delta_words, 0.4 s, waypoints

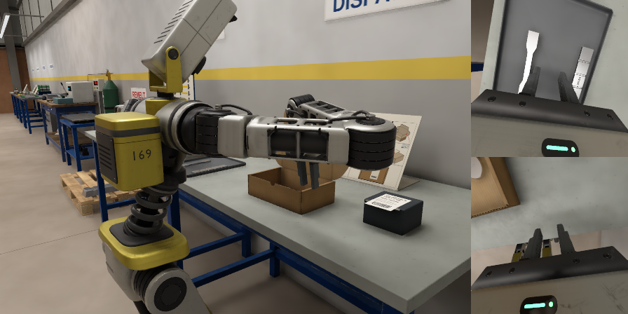R 195 290 910, 14 99 10, 60 0 -80, 30. L -181 350 1630, 32 92 24, 62 -1 -78, 36. Base. Camera 431, 0 23 97, 100 2 0

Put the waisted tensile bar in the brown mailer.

R right 0 L left 28 down 6 away 43 tipaway 0 B500500500
